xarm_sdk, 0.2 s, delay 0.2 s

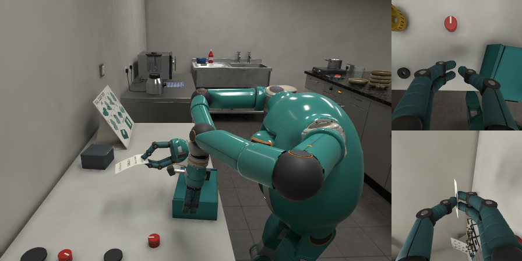R 561 91 203, 96 22 -16, -16 -3 -99, 0, tips 0 -6 145, 12 7 146, -12 6 146. L 415 251 121, 15 0 -99, 0 -100 -1, 3, tips 0 11 145, 12 -10 146, -12 -9 146. Base. Camera 426 954 636, -4 -93 -36, -100 3 2
right.set_servo_cartesian([560.9, 91.4, 203.4, -99.3, 0.5, -77.0])
right.set_gripper_position(0)
right.move_thumb(0.0, -6.1, 144.5)
right.move_index(11.5, 6.8, 145.9)
right.move_middle(-11.5, 5.9, 146.1)
left.set_servo_cartesian([415.0, 250.6, 120.9, -179.7, -8.9, -0.1])
left.set_gripper_position(23)
left.move_thumb(0.0, 11.1, 145.3)
left.move_index(11.5, -9.5, 146.1)
left.move_middle(-11.5, -9.2, 146.0)
base.move(0.0, 0.0, 0.0)

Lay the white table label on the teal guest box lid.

right.set_servo_cartesian([560.6, 91.9, 203.5, -99.3, 0.5, -76.9])
right.move_thumb(0.0, 3.3, 139.9)
right.move_index(11.5, -3.1, 141.3)
right.move_middle(-11.5, -4.5, 140.8)
left.set_servo_cartesian([414.9, 251.1, 120.8, -179.7, -8.8, -0.1])
left.set_gripper_position(26)
left.move_thumb(0.0, 10.7, 145.4)
left.move_index(11.5, -9.9, 146.3)
left.move_middle(-11.5, -9.6, 146.2)
base.move(-27.2, 9.4, -2.1)
